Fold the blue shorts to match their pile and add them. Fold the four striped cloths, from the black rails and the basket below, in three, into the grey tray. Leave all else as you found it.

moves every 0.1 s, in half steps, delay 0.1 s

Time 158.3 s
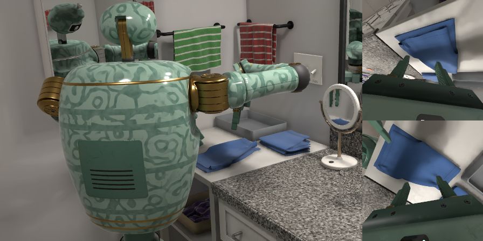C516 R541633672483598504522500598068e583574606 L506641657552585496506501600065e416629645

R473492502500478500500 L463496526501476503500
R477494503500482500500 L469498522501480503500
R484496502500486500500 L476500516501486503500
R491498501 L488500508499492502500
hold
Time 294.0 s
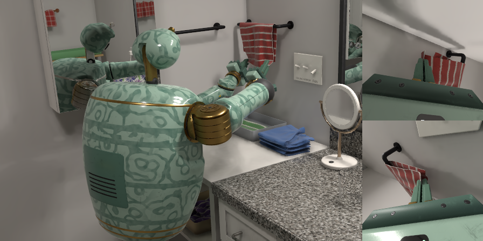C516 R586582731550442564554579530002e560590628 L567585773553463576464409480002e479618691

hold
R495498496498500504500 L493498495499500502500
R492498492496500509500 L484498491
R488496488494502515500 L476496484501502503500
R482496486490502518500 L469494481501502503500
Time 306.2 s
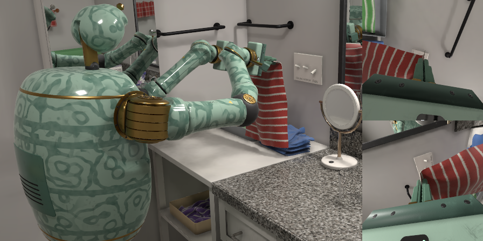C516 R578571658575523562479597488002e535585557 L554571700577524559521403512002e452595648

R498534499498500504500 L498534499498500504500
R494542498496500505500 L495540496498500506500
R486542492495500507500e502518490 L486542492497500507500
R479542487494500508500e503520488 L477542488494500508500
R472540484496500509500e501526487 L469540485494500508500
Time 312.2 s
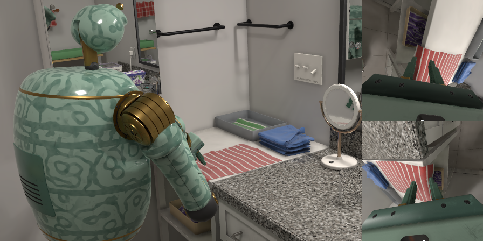C516 R504651615538582543427555459032e502643532 L479650658541583538573445541032e402650615

R512472512499498508500 L518474503497500507500
R511480511498500506500 L515480506498500506500
R507490505499500502500 L507490503
R502496501500500500503 L502496501499500502503
hold
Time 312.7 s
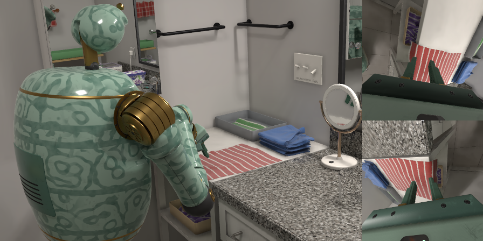C516 R507645617533585542425550457032e500642537 L483645658536586536576450542032e416648613

hold
hold
hold
hold
hold
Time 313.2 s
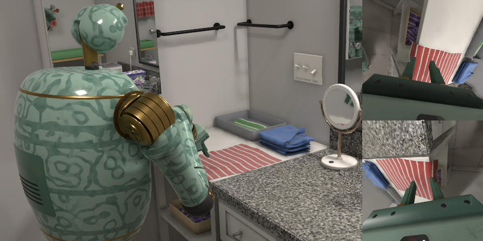C516 R506645617533585542425550457035e499642537 L483645658536586536576450542035e417648612

L499500497
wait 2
L500500500
hold
L502500501
R506500507500500504500 L508500501498500504500
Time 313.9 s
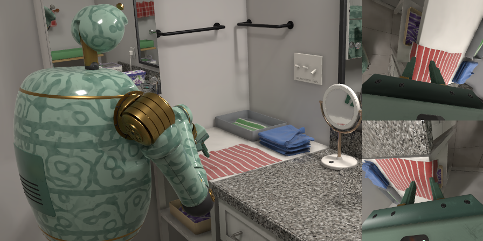C516 R506645617533585542425550457035e499642537 L483645658536586536576450542035e416648612

R514500512498498510504 L516500504494500508504
R523502518496498516500 L525502508493500512500
R527504524494498519507 L532506511491500516506
R528506527493498521500 L537506511490500520500
R529508525493498523504 L537508511489500521504
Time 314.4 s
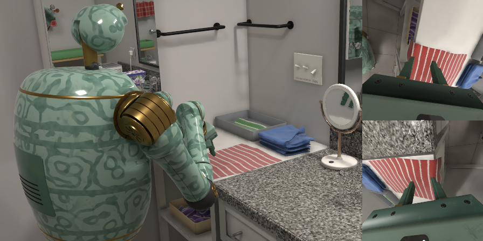C516 R512646622521590539419538455042e502640541 L489646661526592530581462545042e427644612

R528508522493498523500 L537508511489500521500
R526508522494498524500 L535510510489500521500
R523512523494498524500 L536514513489500521500
R524518521493500523504 L538518514489500521503
R523526518491500522500 L534524512490500520500
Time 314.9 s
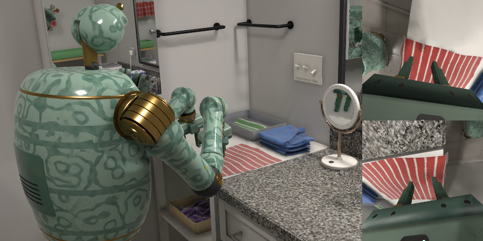C516 R519650628499595532414516451050e506634548 L499650664506598519587485548049e443633615

R518530514493498521500 L528528510490500518500
R510532508496500516500 L515528506495500513500
R503532503497500507500 L503528503497500507500
R500526500499500502500 L498526499
R498522499 L498520499
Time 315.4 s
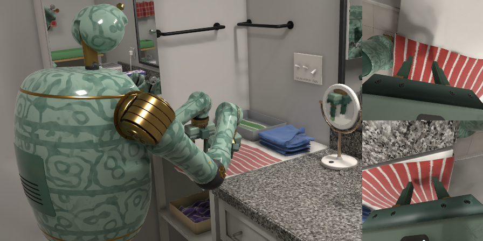C516 R523658631485595527413500451050e509630552 L504658666492599512587501549049e449625623

L500512500
R501504498
hold
hold
R498500499 L498500499
R498504499 L500504500
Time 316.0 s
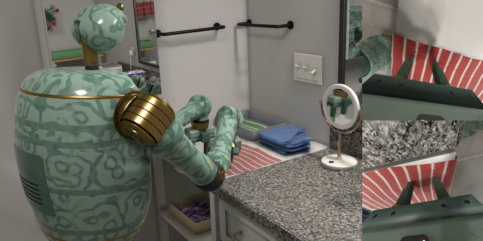C516 R523661631485595527413500451050e508630551 L504660666493599512587500549049e447626624

R498504499 L500506500
R498504499 L500504500
hold
hold
R499500497
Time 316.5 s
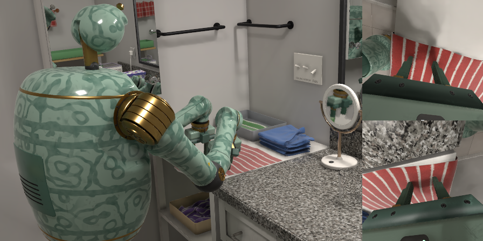C516 R522662631485595527413501451050e508631551 L504661666493599512587500548049e447626625

hold
R500500500500500500495 L500500500500500500496
hold
hold
hold
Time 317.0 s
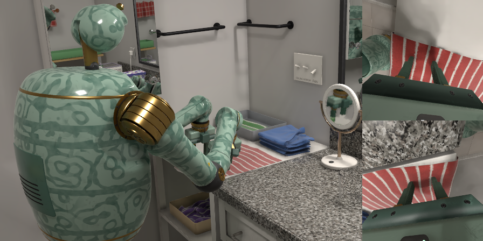C516 R522662631485595527413500451045e508631551 L505661666493599512587500548045e447626625

hold
hold
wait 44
R498500499500500500495 L500500500500500500495
hold
hold
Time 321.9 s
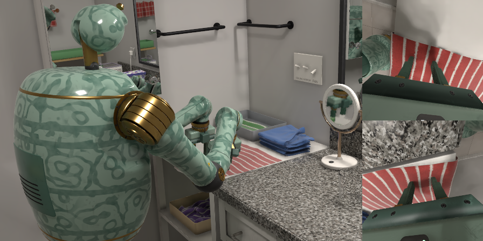C516 R522662631485595527413500451040e508631551 L505661666493599512587500548040e447626625

L498500499
hold
hold
hold
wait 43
R500500500500500500495 L500500500500500500495
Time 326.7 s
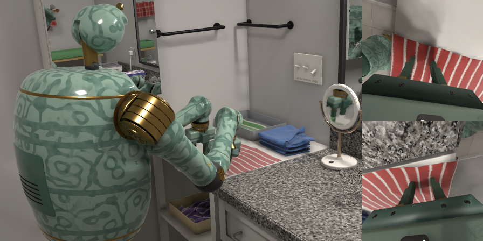C516 R522662631485595527413500451040e508631551 L505661666493599512587500548040e447626625

hold
hold
hold
hold
hold
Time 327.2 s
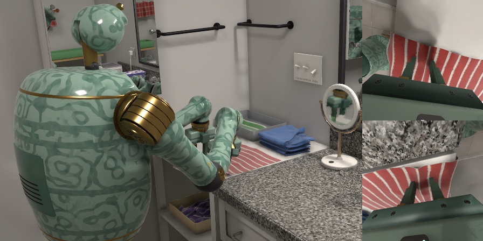C516 R522662631485595527413500451035e508631551 L505661666493599512587500548035e447626625

hold
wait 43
R500498500500500500495 L498500499500500500495
hold
hold
hold
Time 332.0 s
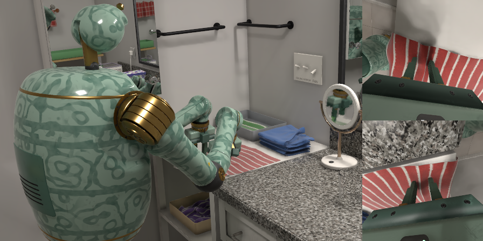C516 R522662631485595527413500451030e508631551 L504661666493599512587500548030e447626625

hold
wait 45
R498500499500500500495 L500500500500500500495
hold
hold
hold
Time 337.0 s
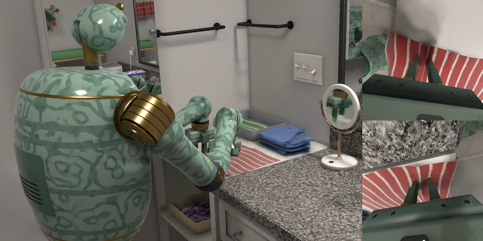C516 R522662631485595527413500451025e508631551 L505661666493599512587500548025e447626625

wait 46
R500500500500500500495 L498500499500500500495
hold
hold
hold
hold
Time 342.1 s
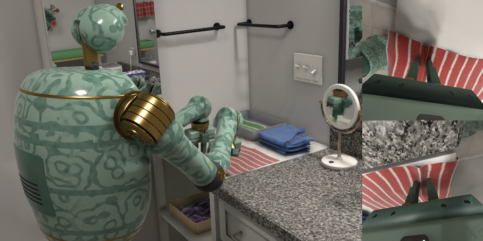C516 R522662631485595527413500451020e508631551 L504661666493599512587500548020e447626625

hold
hold
hold
hold
hold
hold
hold
hold
hold
hold
hold
hold
hold
hold
hold
hold
hold
hold
hold
hold
hold
hold
hold
hold
hold
hold
hold
hold
hold
hold
hold
hold
hold
hold
hold
hold
hold
hold
hold
hold
hold
hold
hold
hold
hold
R500500500500500500495 L500500500500500500495
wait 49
R499498497500500500495 L500500500500500500495
hold
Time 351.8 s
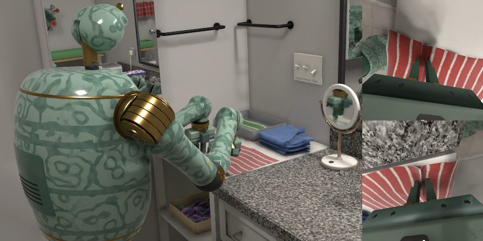C516 R522662631485595527413500451015e508631551 L504661666493599512587500548015e447626625

R500500500
hold
hold
R500500500500500500497 L498500499500500500495
R500500500500500500505
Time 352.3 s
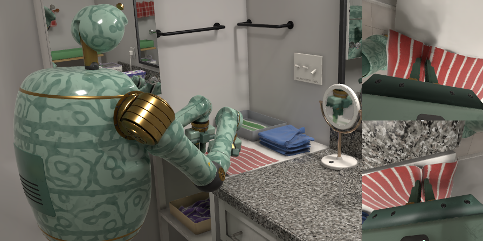C516 R522662631485595527413500451004e508631551 L505661666493599512587500548011e447626625

hold
R498498499500500500495 L501500498500500500494
L501500498500500500494
L500500500500500500495
R500500500 L498500499500500500495
L498500499500500500495
hold
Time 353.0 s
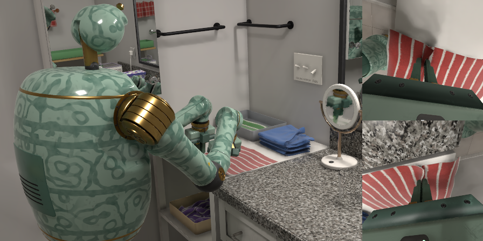C516 R522662631485595527413500451002e508631551 L504661666493599512587500549010e447626625

hold
hold
R500494500502500496500 L500496500503500499500
R502488501504500495500 L498490499503500497500
R502482501505500493500 L498482499505498493500
R502476501506498492500 L499476497506498492500
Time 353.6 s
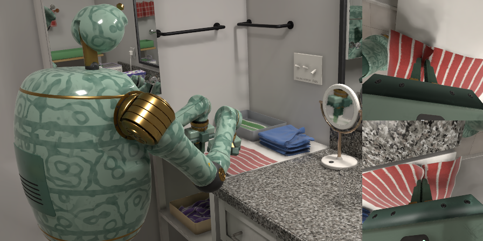C516 R523660631487595529413503451002e508631551 L504660666495599514587498549010e447627624

R504474502505498489500 L499474497506500492500
R504472502505500489500 L498474499506500490500
R504472502506500490500 L498474499506498490500
R504474502506498492500 L498476499506498492500
R504480502505498493500 L498480499505498493500
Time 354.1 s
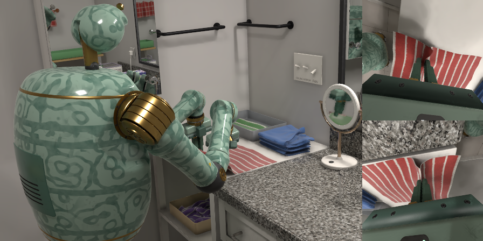C516 R524653632496594533414514450002e509631550 L504653666504598520586486549010e445629621

R502486501502500494500 L498486499504500495500
R500492500502500496500
hold
hold
hold
R500492500502500494500 L500490500504500495500
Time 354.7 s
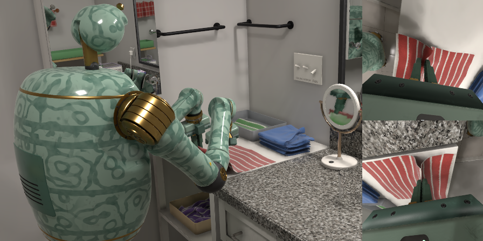C516 R524651632499594535415518450002e509631550 L504651666507597522585483549010e444630620

R501480503506500490500 L504480502506500490500
R503470503511502485500 L506470502511500485500
R507464503512502481500 L508462506512500481500
R511458505512502477500 L510458506514500478500
R512454507514502476500 L512456507514500476500e477510523
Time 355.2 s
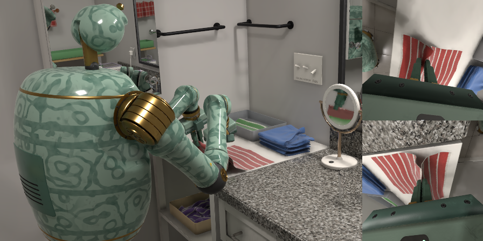C516 R525645633509591541417530452002e510631548 L505645666517594529583470547010e442632621

R512452507515500474500 L514454508516500476500
R512452507515500474500 L518452510516502476500
R514452508514502476500 L518452510516502476500
R515452511514502476500 L517452511515500474500
R515450511515502474500 L519452512515500474500
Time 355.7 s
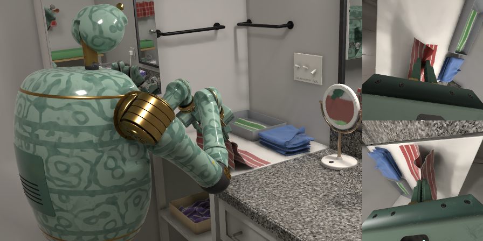C516 R529632635530579553427555459002e513630547 L510632669537583543574446540010e437634627

R515450511517502475500 L520452510516502476500
R518452510514500476500 L520452510514500478500
R518452510514500478500 L521450513514500478500
R519450512513502479500 L522450514514500478500
R521450513511502479500 L524452516511500479500
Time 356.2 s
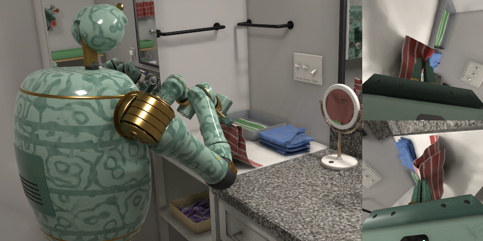C516 R534619638547563562442575468002e517627547 L515619672554565553559426531008e433633634

R522452516511502479500 L528452516511500479500
R525450517513502479500 L529450519514500478500
R525450517513500479500 L529452519514500478500
R525450517512500477500 L531450519513500479500
R528454516511502479500 L531454519512500481500
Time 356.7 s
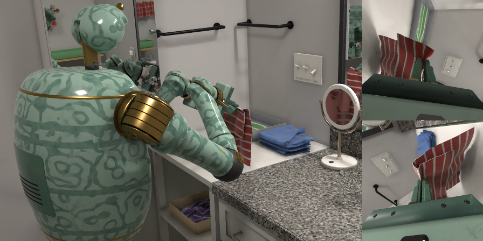C516 R540606643558545568457588478002e522622548 L523606677565547560543412522008e433628640

R525456517512502481500 L529456519512502481500
R520464515510500487500 L522466514509502484500
R514474508506500490500 L516476509506500490500
R506486502 L509486504
L502494501502500496500
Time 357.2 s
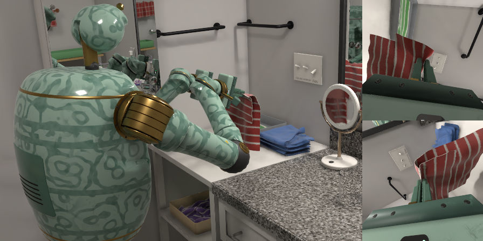C516 R547596647565530570471595486002e527616549 L530596682571531563530405513008e434624645

R500498500501500498500
hold
hold
hold
hold
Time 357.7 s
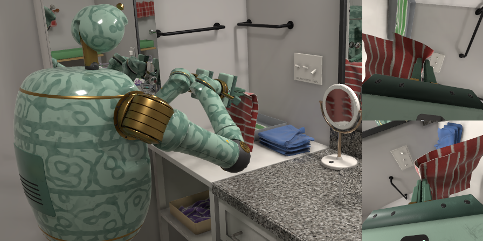C516 R547595647565528570473595487002e527616549 L531595682572530563528405513008e434624645

hold
hold
hold
hold
hold
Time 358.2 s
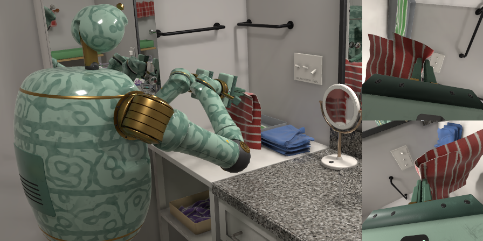C516 R547595647565528570472595487002e527616549 L531595682572530563528405513008e434624645

hold
hold
hold
hold
hold
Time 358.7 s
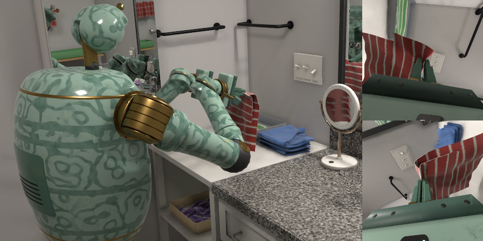C516 R547595647565528570472595487002e527616549 L531595682572530563528405513008e434624645

hold
hold
hold
hold
hold
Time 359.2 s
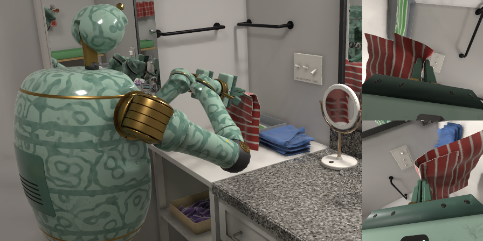C516 R547595647565528570472595487002e527616549 L531595682572530563528405513008e434624645

hold
hold
hold
hold
hold
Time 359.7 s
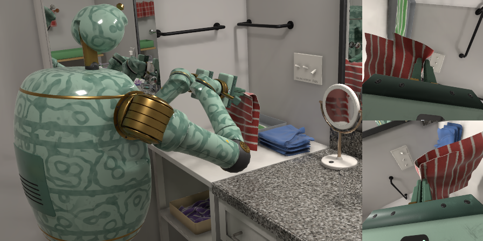C516 R547595647565528570472595487002e527616549 L531595682572530563528405513008e434624645

hold
hold
hold
R502496501501498498500 L502496501500498500500
R507494505501496498500 L503494503501494498500
R511492509502494496500 L505490504503492497500
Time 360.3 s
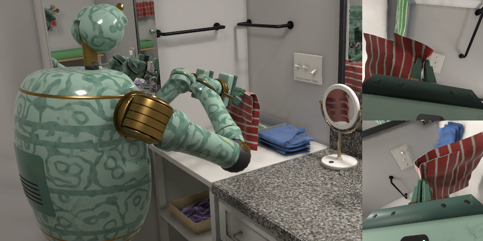C516 R548595648565528571473595487002e527616548 L531595682571529564528405513008e435624645

R516488513504492495500 L506488507504490495500
R518484514505490493500 L507486509504486495500
R517486511503490493500 L508486508502486494500
R512490507502492496500 L506490502502490494500
R508490506502494496500 L502492501503494497500
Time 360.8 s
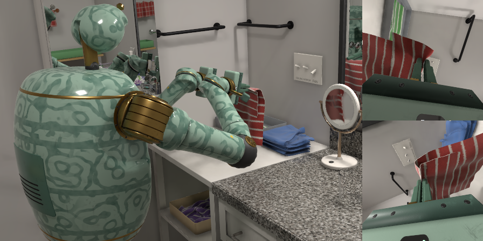C516 R552592651560523576479597487002e531612546 L533592684565525572522403513008e439622643

R503494503
hold
L500498500
hold
hold
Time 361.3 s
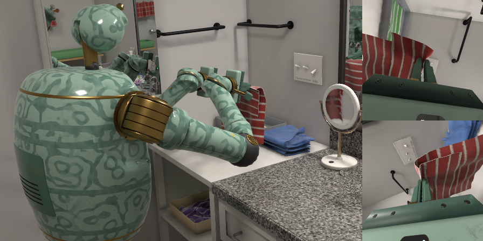C516 R553591652559522577480597488002e533611546 L533591685564523574521403512008e440621642

L498498499
hold
R498496499e504502502 L498498499e504504502
Re507506505 L498496499e508510501
Re508512508 Le512514503
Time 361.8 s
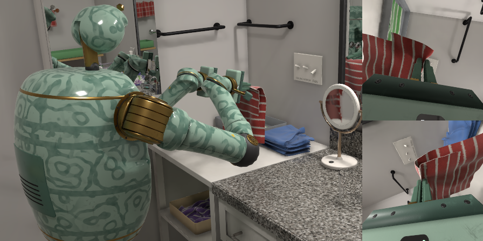C516 R553591652559522577480597488002e533611546 L533591685564523574521403512008e440622642

Re506516511 Le516516504
R499496497e507520514 Le518520503
Re508522516 Le520522504
Re509524519 Le524524504
Re510526522 Le526526504
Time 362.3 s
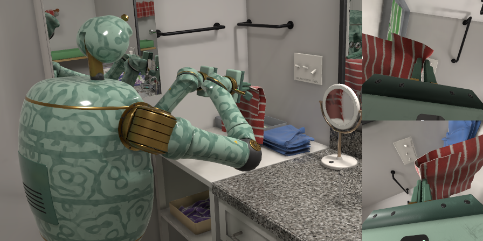C516 R553591652559522577480597487002e535616549 L533591685564523573521403512008e444627643

Re510526522 Le528526505
Re510526524 Le529524503
Re510526524 Le529524503
Re510524524 Le529522503
Re509524525 Le529522503
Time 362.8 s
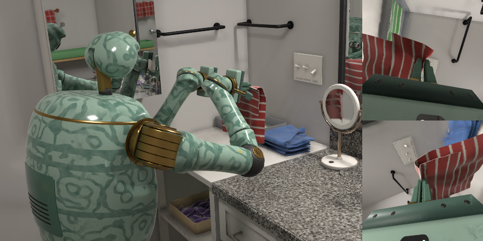C516 R553591652559522577480597487002e538623555 L533591684564523573521403512008e452634644

Re509524525 L499498502e529522503
R500500500e508522523 L499500502e527520503
Re507520520 Le523516501
R499500497e504516517 Le519512501
Re504512512 Le514510502
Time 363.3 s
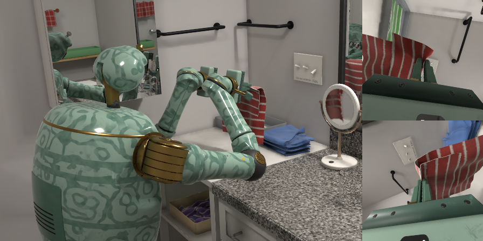C516 R553591652559522577480597487002e540629561 L533591685564523573521403512008e459640645

L498500499
R500500500 L500502500
hold
hold
hold
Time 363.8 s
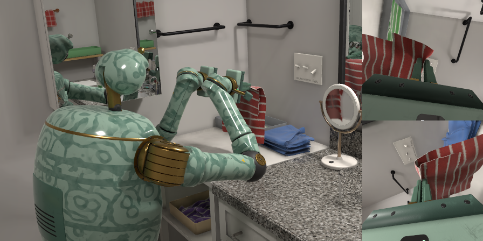C516 R553591652559522577480597488002e540630563 L533591685564523573521403512008e461641645

hold
hold
hold
hold
hold
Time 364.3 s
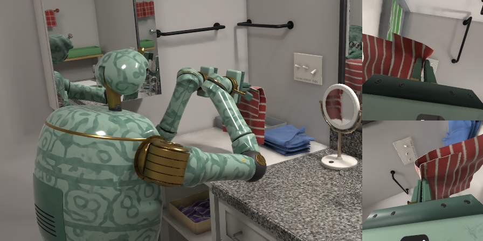C516 R553591652559522577480597488002e540630563 L533591685564523573521403512008e461641645

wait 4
B501500501
B503500502
B505500502
B507501503
B509501504
